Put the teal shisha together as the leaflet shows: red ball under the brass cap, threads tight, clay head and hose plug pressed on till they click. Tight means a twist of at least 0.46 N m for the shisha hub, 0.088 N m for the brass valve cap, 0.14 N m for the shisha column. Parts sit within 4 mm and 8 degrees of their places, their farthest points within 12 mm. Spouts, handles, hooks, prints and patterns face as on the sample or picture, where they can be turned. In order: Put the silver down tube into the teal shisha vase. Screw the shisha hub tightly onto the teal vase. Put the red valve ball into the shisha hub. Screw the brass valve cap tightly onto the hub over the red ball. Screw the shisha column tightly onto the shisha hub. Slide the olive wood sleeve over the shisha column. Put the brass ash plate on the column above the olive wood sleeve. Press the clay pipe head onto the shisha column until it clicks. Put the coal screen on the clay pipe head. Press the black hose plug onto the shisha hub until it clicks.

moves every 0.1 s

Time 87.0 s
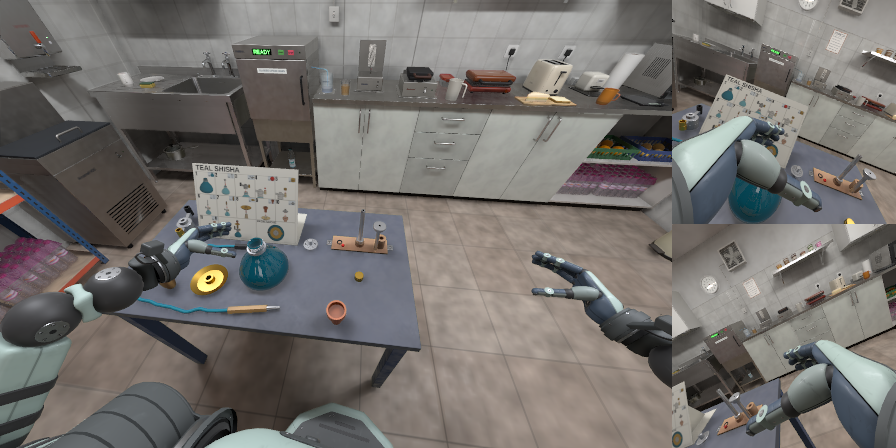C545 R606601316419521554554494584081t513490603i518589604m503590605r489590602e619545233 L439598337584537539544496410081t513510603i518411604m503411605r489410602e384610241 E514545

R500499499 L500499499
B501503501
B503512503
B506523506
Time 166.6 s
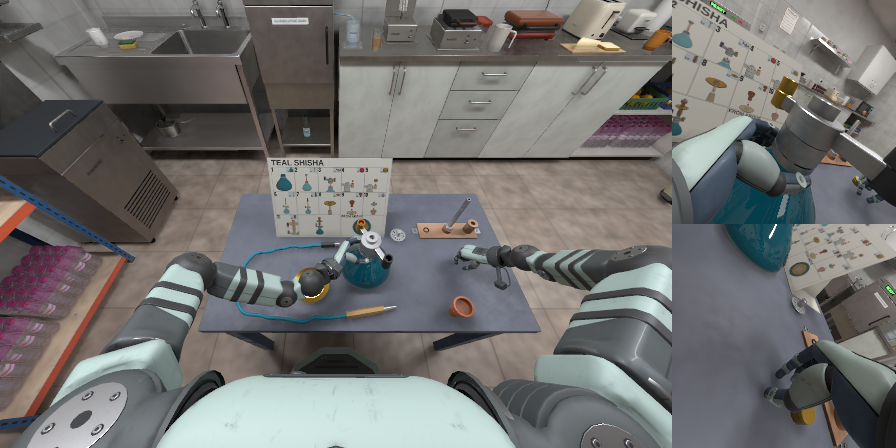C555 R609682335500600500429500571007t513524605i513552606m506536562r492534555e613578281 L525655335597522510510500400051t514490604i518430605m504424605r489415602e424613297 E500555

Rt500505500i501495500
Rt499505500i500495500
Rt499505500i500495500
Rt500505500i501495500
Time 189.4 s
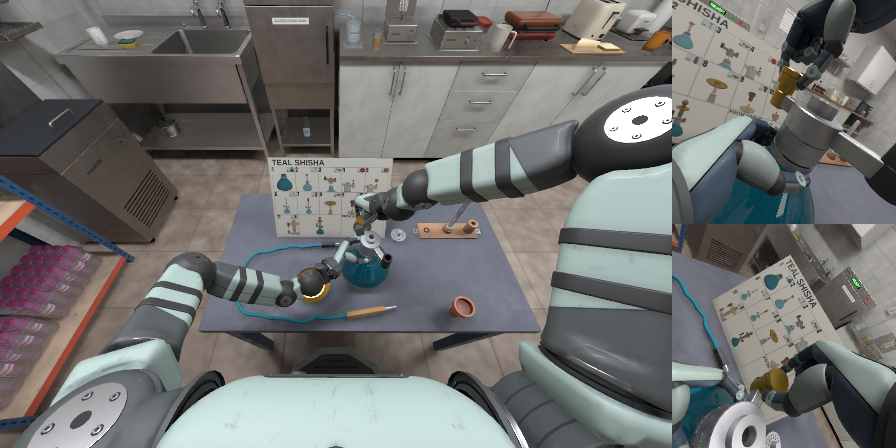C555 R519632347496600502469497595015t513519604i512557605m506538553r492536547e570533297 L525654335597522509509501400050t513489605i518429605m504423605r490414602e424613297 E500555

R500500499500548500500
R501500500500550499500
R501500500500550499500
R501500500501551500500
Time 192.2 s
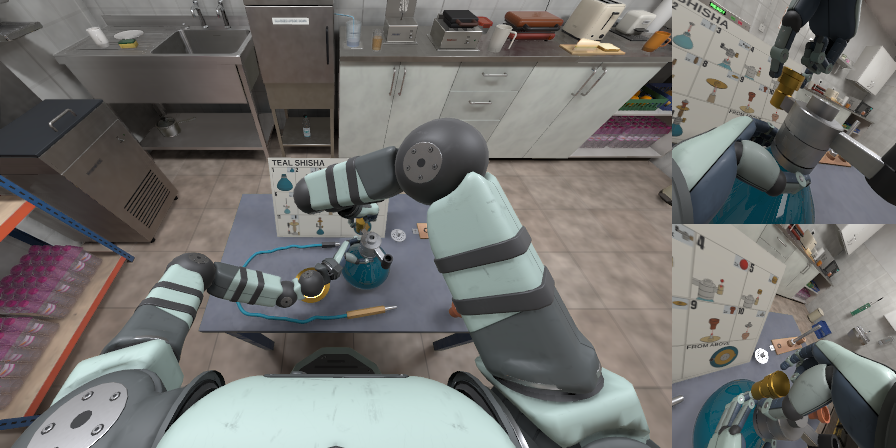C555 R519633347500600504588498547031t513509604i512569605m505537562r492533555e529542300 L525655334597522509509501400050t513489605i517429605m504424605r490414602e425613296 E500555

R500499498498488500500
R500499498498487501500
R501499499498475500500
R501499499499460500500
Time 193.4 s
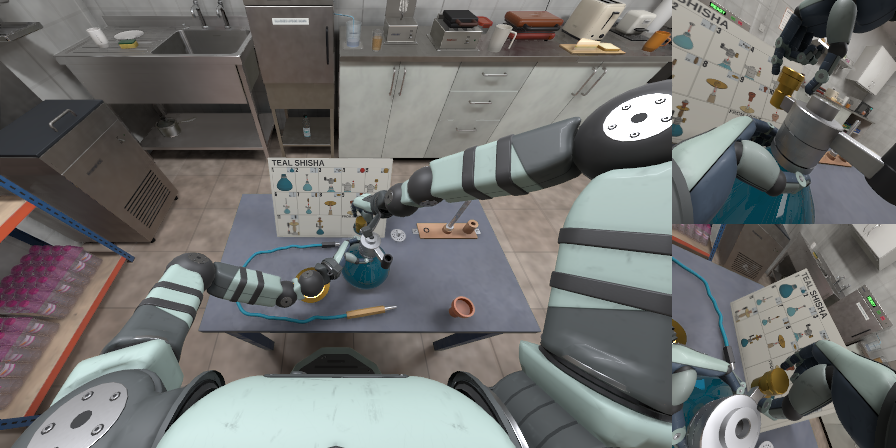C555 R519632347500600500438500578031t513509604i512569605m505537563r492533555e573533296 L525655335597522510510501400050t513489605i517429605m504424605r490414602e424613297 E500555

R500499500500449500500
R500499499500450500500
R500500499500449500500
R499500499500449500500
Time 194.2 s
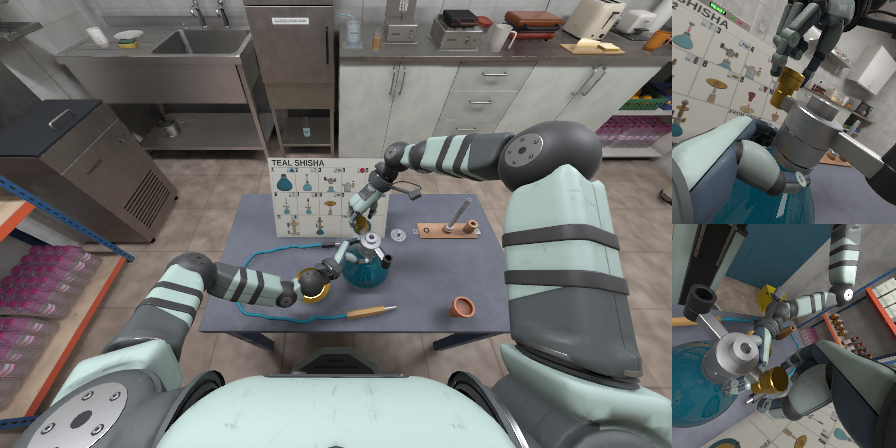C555 R519632347500600501419501441031t513509604i512569605m505537563r492533555e562548306 L525655334597522510510501400050t513489605i517429605m504424605r490414602e424613296 E500555

R500500498499450499500
R500500498499451499500
R500499498500451500500
R500499498500450500500e465519500 Lt497474494i502516499m500510500r499505501
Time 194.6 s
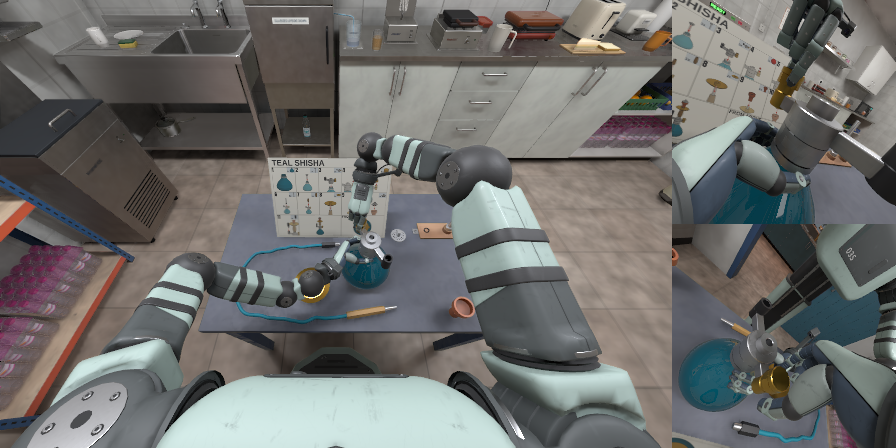C555 R519632347500600501481501402031t513509604i512569605m505537563r492533555e547559310 L525655334597522510510501400050t513489605i517429605m504424605r490414602e424613296 E500555

R501499498500450499500
R500499498500451499500
R500499498500459500500
R501499498500470500500
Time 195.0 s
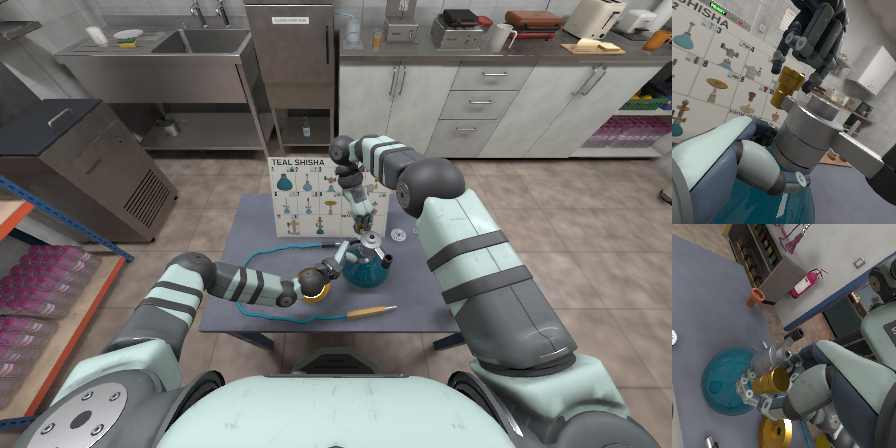C555 R519632347500600501551501414031t513509604i512569605m505537563r492533555e534561307 L525654334597522510510501400051t514489605i518429606m504424605r489414602e424613296 E500555

R501499498500483500500
hold
hold
hold
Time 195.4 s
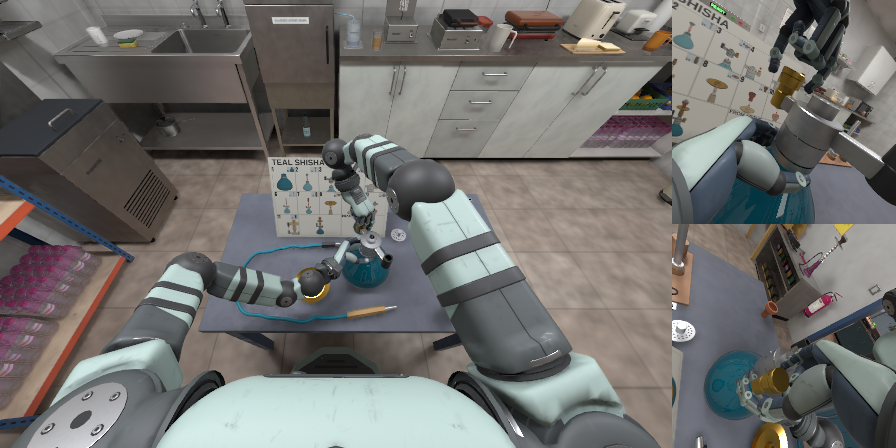C555 R519632347500600501563500423031t513509604i512569605m505537563r492533555e531561307 L525654334597522510510501400051t514489605i518429606m504424605r489414602e424613296 E500555

R502500498500500500500t500503500i500497500
R503500497t500505500i500495500
Rt500505500i500495500
Rt500504500i500495500
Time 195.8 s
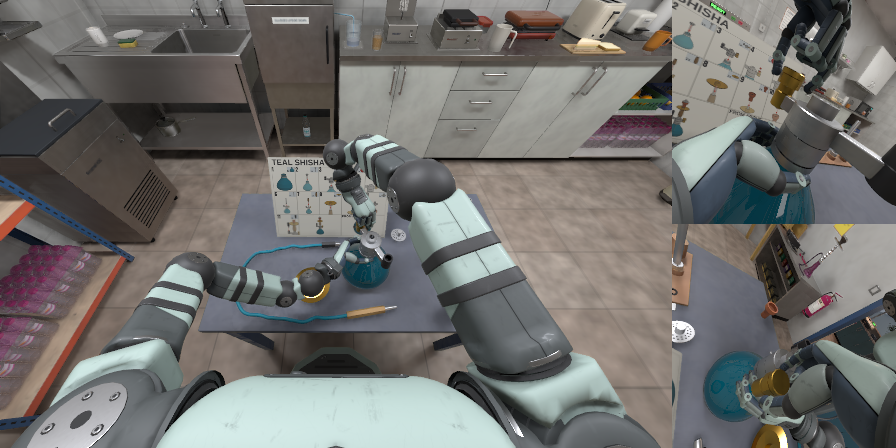C555 R519632346500600501563500423025t513513604i512565605m505536562r492533555e531561307 L525654334597522510510501400051t514489605i518429606m504424605r489414602e424613296 E500555

R501499498t500504500i500495500
Rt500504500i500494500
Rt500504500i500494500
R501499498500502500500t500504500i500494500
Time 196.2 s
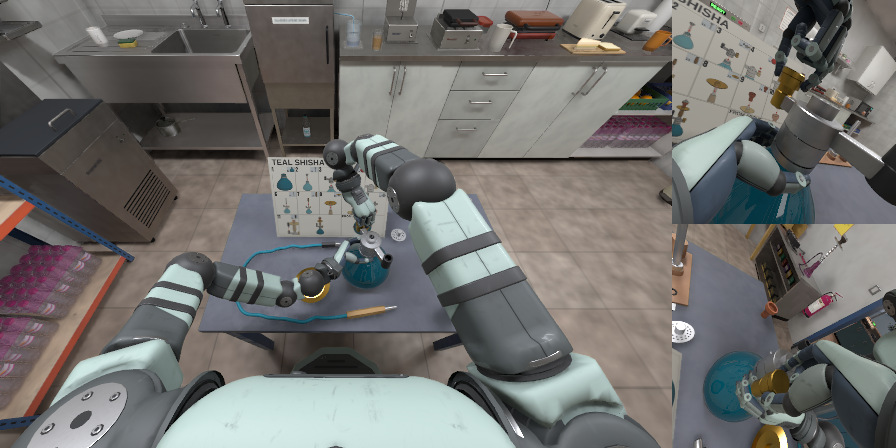C555 R519632346500600501563500423018t513517605i512559606m505536562r492533555e531561307 L525654334597522510510501400051t514489605i518429606m504424605r489414602e424613296 E500555

R501499498500510500500t500499500i500498500
R501500498501521500500t500506499i501492498m500500499r500500499
R501500498501535500500t501514497i502486496m500500497r500500498
R500499498500545500500t502519495i503481494r500500497
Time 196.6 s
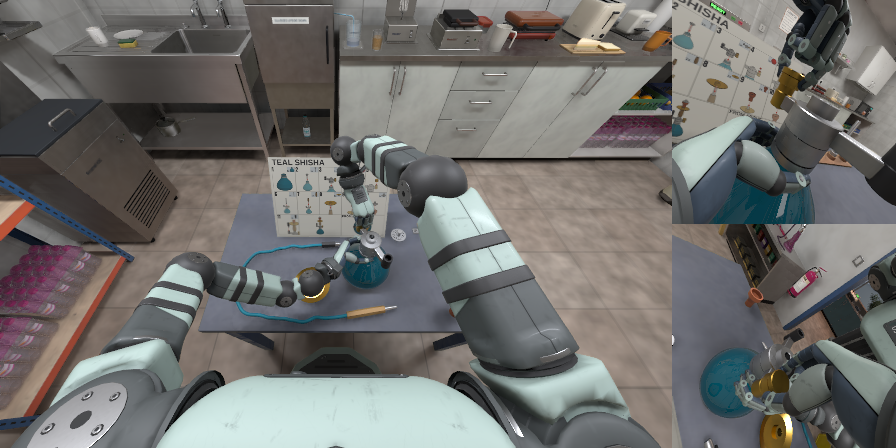C555 R519632346501600501536501407016t512518604i513557605m505536561r492534554e537560308 L525654334597522510510501400051t514489605i518429606m504424605r489414602e424613296 E500555

R500499499500549501500m500500497 Li500517498r500505501
R501499499500549500500t502519495i503481494m500500497r500500498
R501499499501550500500t502518495r500500498
R501499499501550500500m500500497r500500498
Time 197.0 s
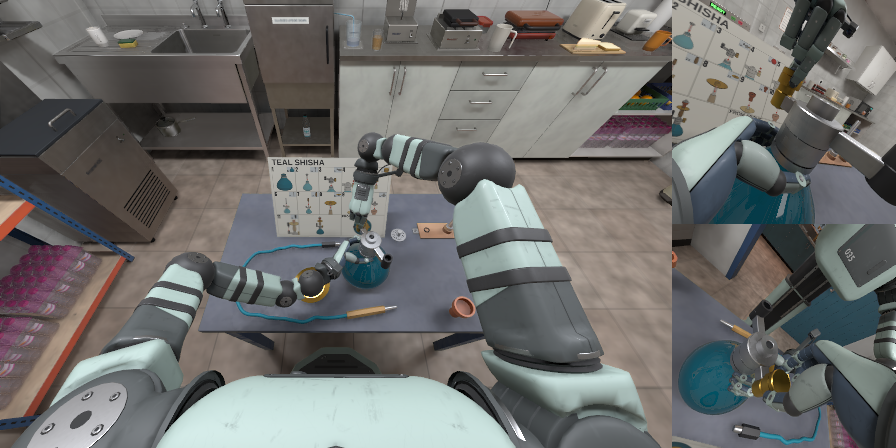C555 R519632346501600501463501407015t512520604i514557606m505537557r492534552e551555309 L525654334597522509510501400051t514489605i518429606m504424605r490414602e424613296 E500555

R501499499501550501500r500500498
R501499499501550501500
R501499499500550500500t503518495m500500498r500500498
R501499499500550500500
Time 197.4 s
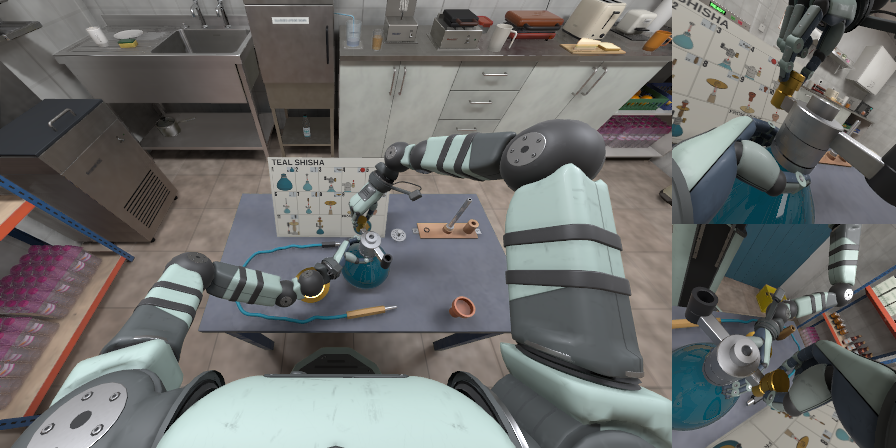C555 R519632346501600500409501459014t512520604i514558606m505537555r492534549e566545304 L525654334597522509509501400051t513489605i518429606m504424605r490414602e424613296 E500555

R501499499501550500500e530483485
R502499498501550500500t504518495m500501499r500501499
R502500498501550500500
R502500498501550500500
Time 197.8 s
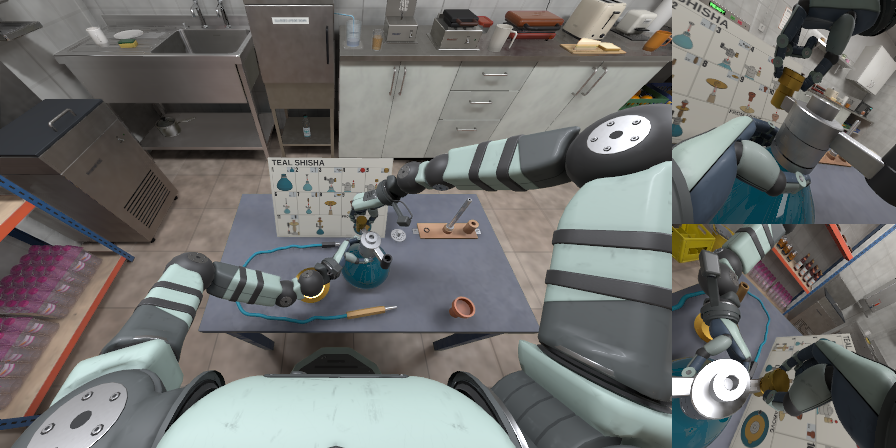C555 R519632346500600500405500532015t513520604i514558606m505537553r492534548e577538298 L525655334597522509509501400050t513489605i518429606m504424605r490414602e424613296 E500555

R502500498500550500500
R502500498500549499500m500500499r500501499
R501500498500550499500
R501500497500551499500
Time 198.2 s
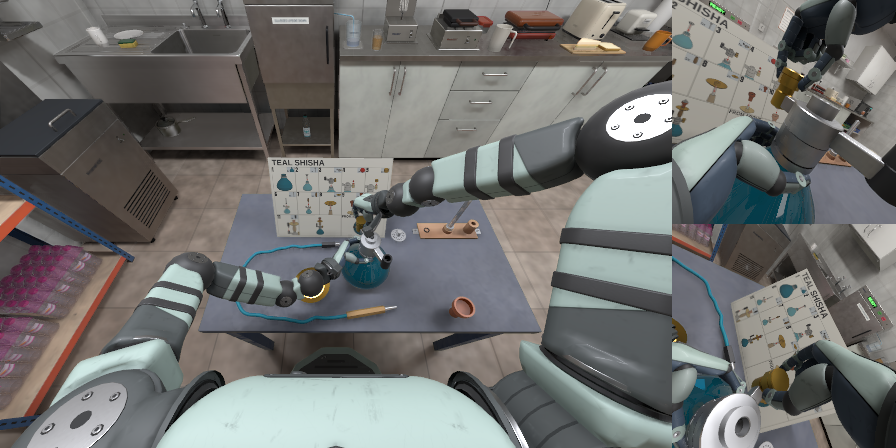C555 R519632347499600500453500589015t514521604i514558606m505537553r492535547e570532296 L525655334597522509509501400050t513489605i518429606m504424605r490414602e424613296 E500555

R501500497500550499500e448495504
R501500498501550499500
R502500498501550499500
R502500498500551499500
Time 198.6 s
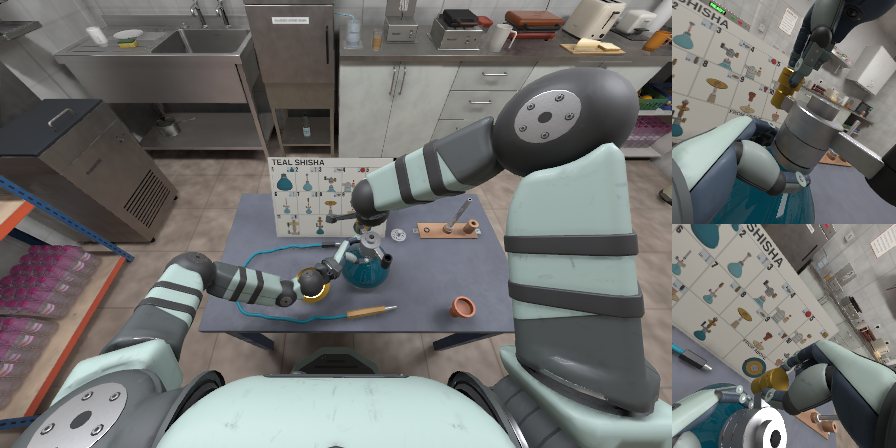C555 R519632346499600501526500596015t515520604i514558606m505537552r492535547e547531297 L525654334597522509509501400050t513489605i518429606m504424605r490414602e424613296 E500555

R502499499500551500500
R502499499501548500500t500517495i502479493r499501500
R502499498501540500500
R502499498500528500500
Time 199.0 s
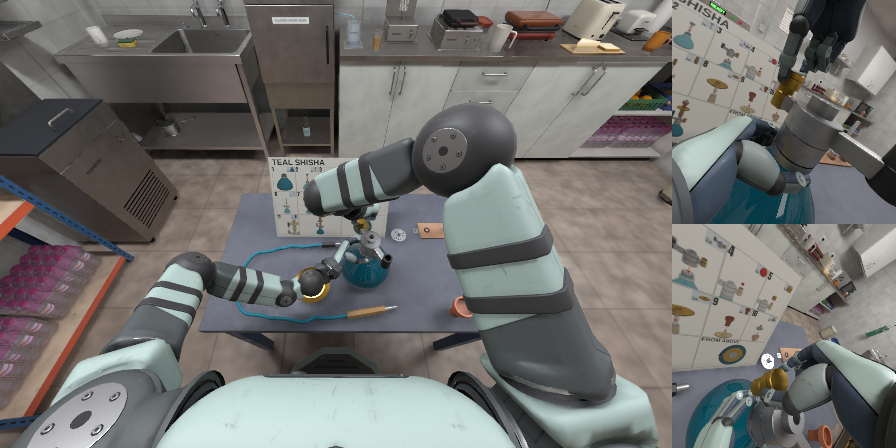C555 R519632346499600501582500557015t516520604i514557606m505537552r491536547e532539299 L525654334597522509509501400050t514489605i518429606m504424605r490414602e425613296 E500555

R502499498500515500500
R502499498500505500500
hold
hold
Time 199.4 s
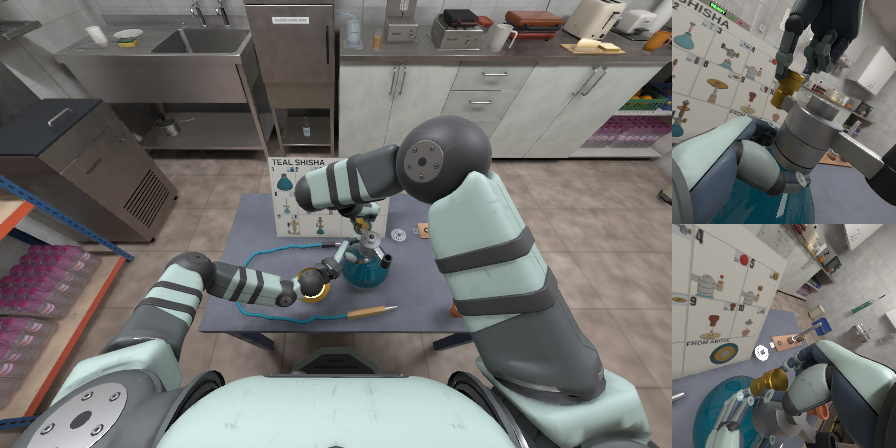C555 R519632346499600501589500545015t516519604i514557605m505537552r491536547e529542299 L525654334597522509510501400050t513489605i518429606m504424605r490414602e425613296 E500555

Rt499509498i500490497
Rt500501500i500501500
Rt500499500
Ri501501500
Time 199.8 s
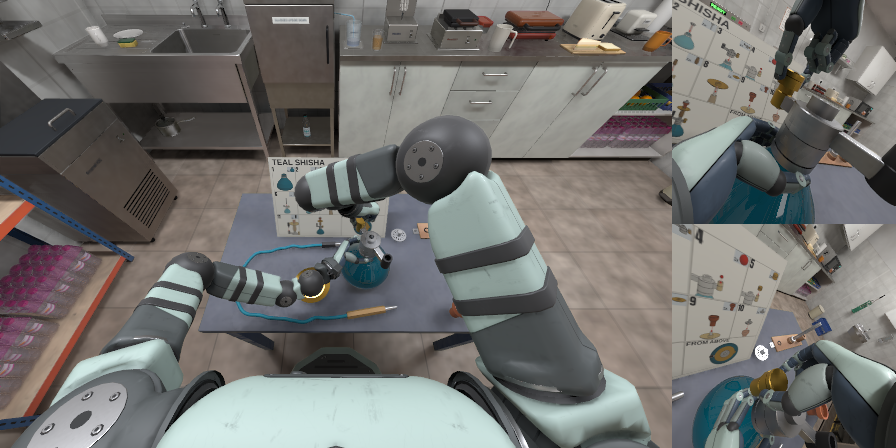C555 R519632346500600501589500545018t517517605i513558606m505537552r491536547e529542299 L525654334597522510510501400050t513489605i518429606m504424605r490414602e424613296 E500555

Rt499500500 Lt498474494i499517498r500505501
Rt499500500i500501500
Rt499496500i500505500m500500501
Rt497492500i499509500m500499505r500499504
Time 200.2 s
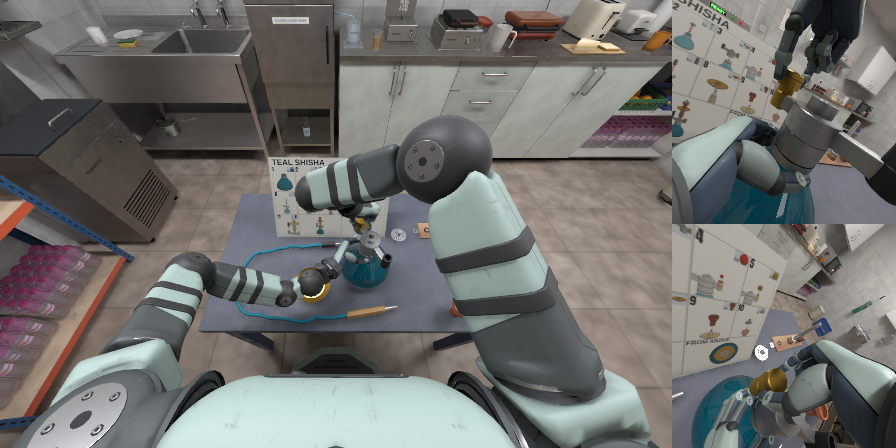C555 R519632346500600501589500545021t516516605i514560606m505537553r491536547e529541299 L525654335597522510510501400050t513489605i517429606m504424605r490414602e424613296 E500555

Rt496491500i499509500m500498506
Rt497496500m500499506r500499504
Rm500500505r501499504
Rr501499504
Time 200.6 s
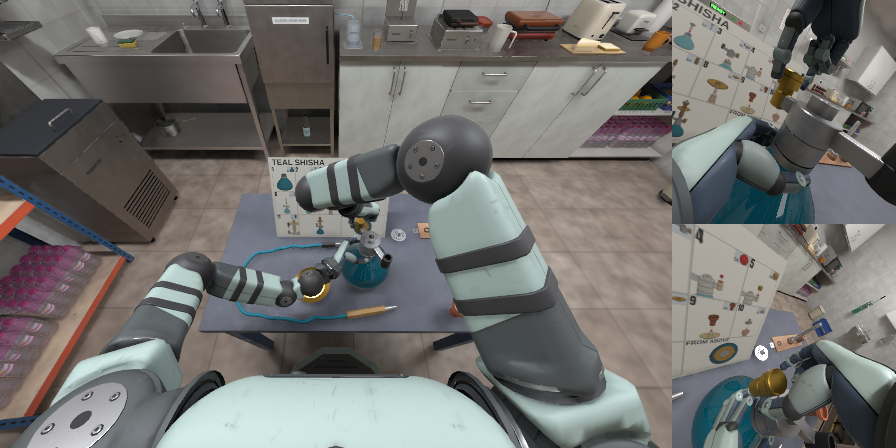C555 R519632346500600501589500545031t513509605i513569606m505536560r491535552e529541299 L525654335597522510510501400050t514489605i517429606m504424605r490414602e424613296 E500555

Rt500501500m500501502
Rr500499502
R501500499500494500500m500500501
R501500499500483500500
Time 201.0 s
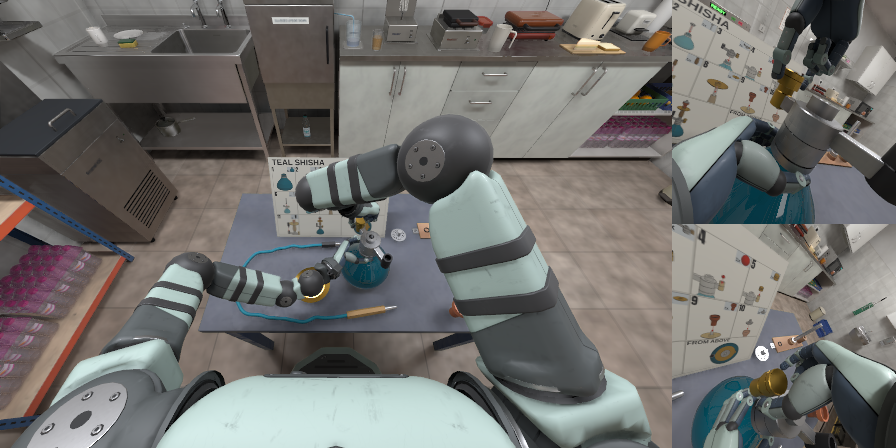C555 R519633347500600501587500549031t513509605i513569606m505537562r492534555e530541299 L525654335597522510510501400050t514489605i517429606m504424605r490414602e424613296 E500555

R501499498500470500500
R501499498500457500500e530480498
R501499498500449500500
R502499499500446500500
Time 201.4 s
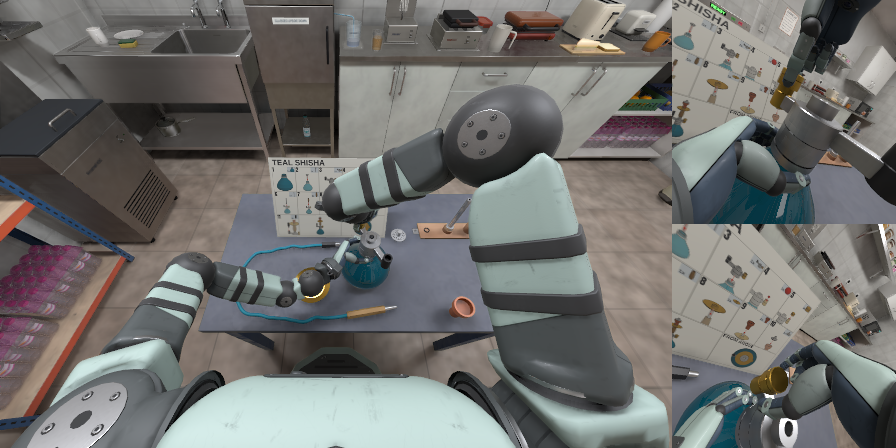C555 R519633346500600500545500589030t513509605i513569606m505536562r492533555e541533298 L525655335597522510510501400050t514489605i517429606m504424605r490414602e425613296 E500555

R501499499500447500500
R501500499500450501500
R500500499500451500500
R500499499500451500500
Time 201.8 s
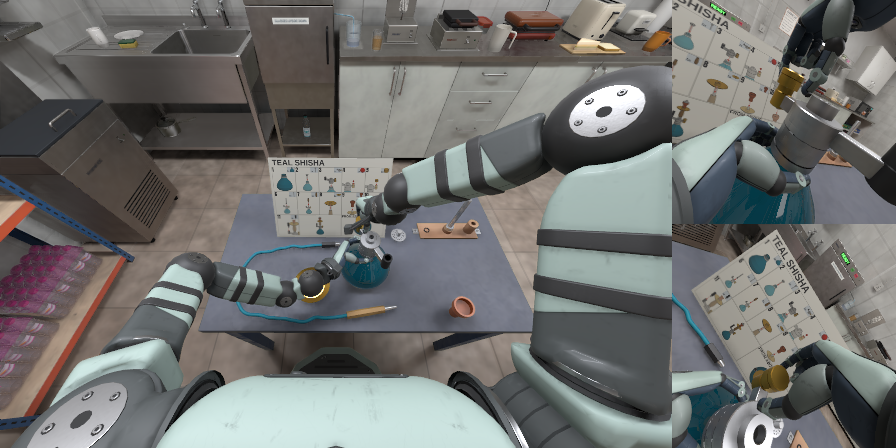C555 R519633346500600500470500595030t513509605i513569606m505536562r492533555e564530297 L525655335597522510510501400050t514489605i517429606m504424605r490414602e424613296 E500555

R500499500499449500500
R501499500499447500500
R500499500500446501500
R500500499500445501500
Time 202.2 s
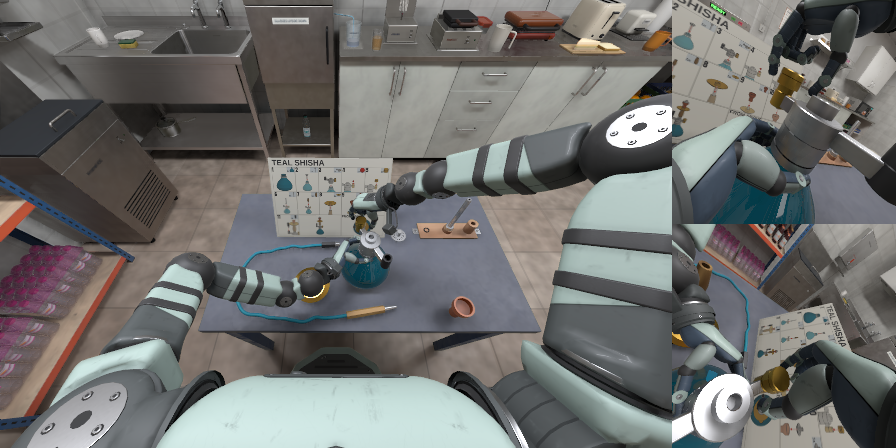C555 R519633346500600500411500547030t513509605i513569606m505536562r492533555e576536297 L525655335597523510510501400050t514489605i517429606m504424605r490414602e424613297 E500555

R500500499500445500500
R499499499500446500500
R499499499500446500500
R500500498500446500500
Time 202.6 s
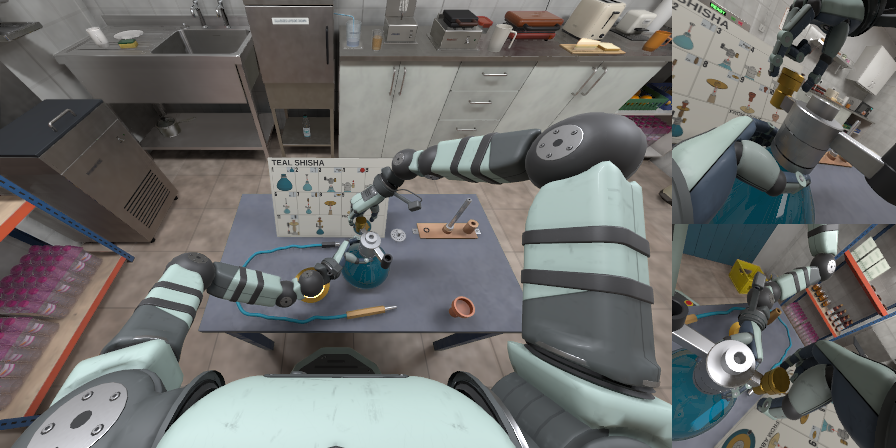C555 R519633347500600501406500467030t513509605i513569606m505536562r492533555e568544304 L525655334597522510510501400050t514489605i517429606m504424605r490414602e424613296 E500555

R500500498500445500500
R500499498500446499500
R500499498500446499500
R501499498499446499500
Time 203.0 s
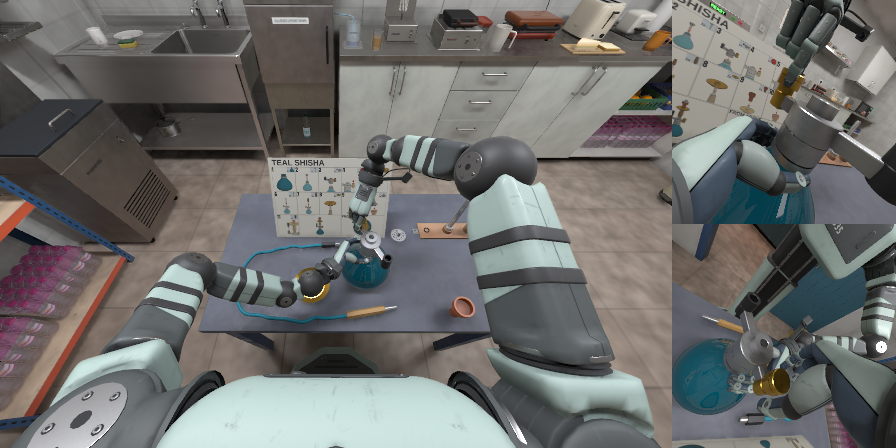C555 R519633346500600501461501408030t513509605i513569606m505536562r492533555e552555309 L525655334597522510510501400050t514489605i517429606m504424605r490414602e424613296 E500555

R501499498499446499500e462521501
R500499498500446500500
R500499498500449500500
R501500498500459499500
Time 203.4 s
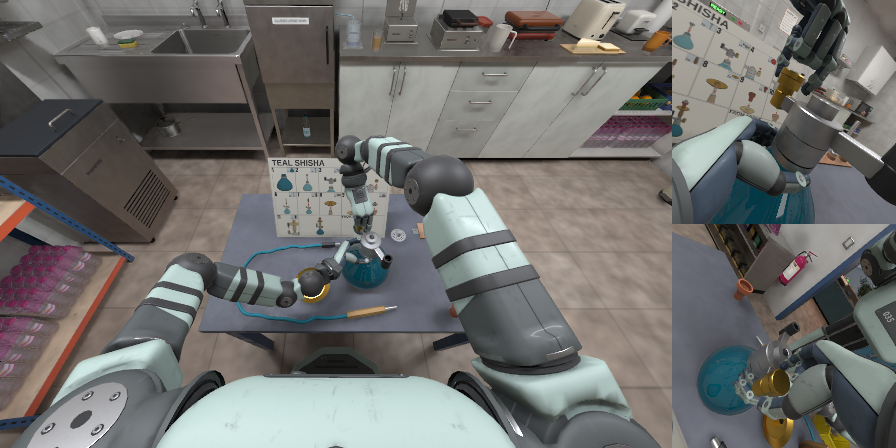C555 R519633346500600501540501408030t513509605i513569606m505536562r492533555e536561308 L525655334597522510510501400050t514489605i517429606m504424605r490414602e425613296 E500555

R501499498500471500500
R501499498500485500500
hold
hold
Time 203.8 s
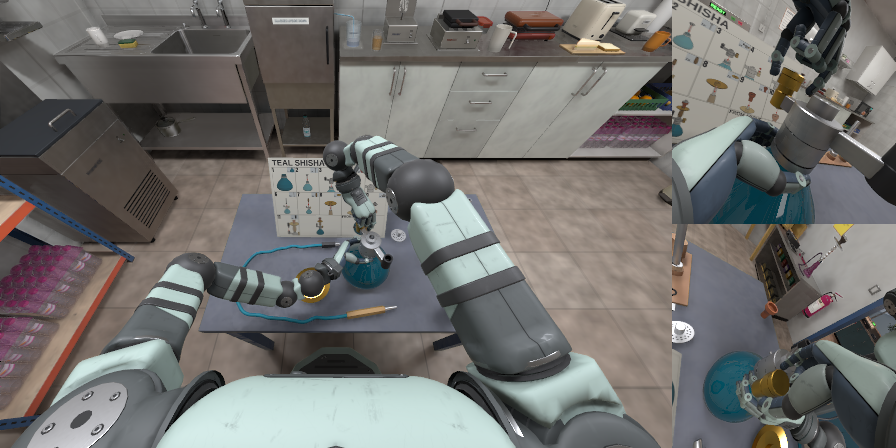C555 R519633346501600501563500423030t513509605i513569606m505536562r492533555e531561307 L525655334597522510510501400050t514489605i517429606m504424605r490414602e425613296 E500555

hold
R500499498t500504500i500496500
Rt500505500i500495500
R500499498501500501500i500495500
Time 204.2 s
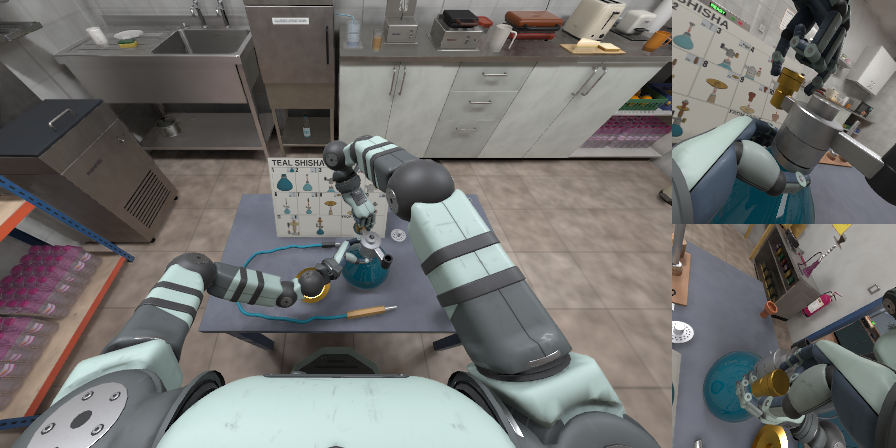C555 R519633346501600501563500422026t513512605i513566606m505536562r492533555e531561307 L525655334597522510510501400050t514489605i517429606m504424605r490414602e425613296 E500555

Rt500504500i500495500
R501499498500500500500t500504500i500495500
Rt500504500i500494500
Rt500505500i500494500
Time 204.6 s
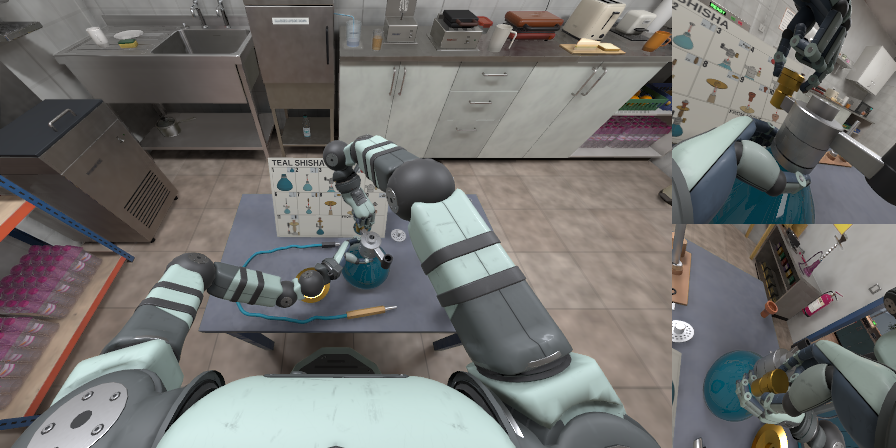C555 R519632346500600501563501422019t513517605i513560606m505536562r492533555e531561306 L525655334597522510510501400050t514489605i517429606m504424605r490414602e425613296 E500555

R501499499500502500500t500505500i500496500
R501500499500510500500t500504499i500495499
R501500498500521500500t500510497i501488496m500500498r500501498
R501500498500535500500t502517495i503481494m500500497r500500497
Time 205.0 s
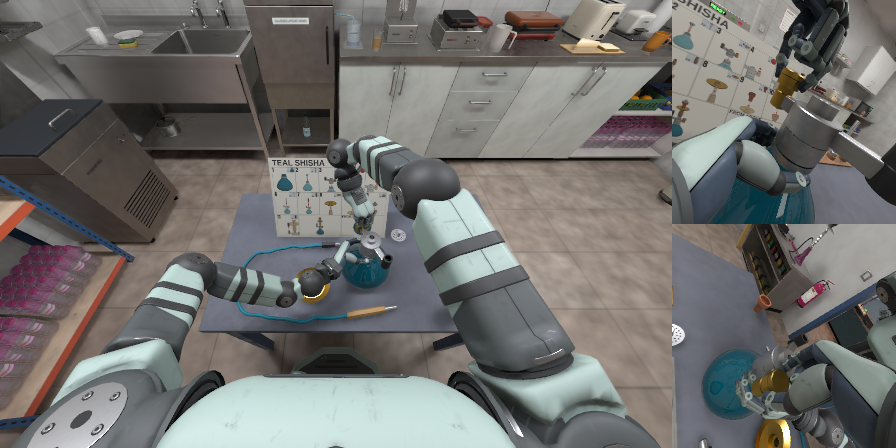C555 R519633346501600501549500413016t513518604i513558606m505536562r492534555e534561308 L525655334597522510510501400050t514489605i517429606m504424605r490414602e425613296 E500555

R500500498500545501500t502518495i503481494
R500499499501550501500m500500497r500500498
R500499499500550500500t501515496i501484495r500500498
R500499499500549500500t501512497i501485496m500500497r500500498
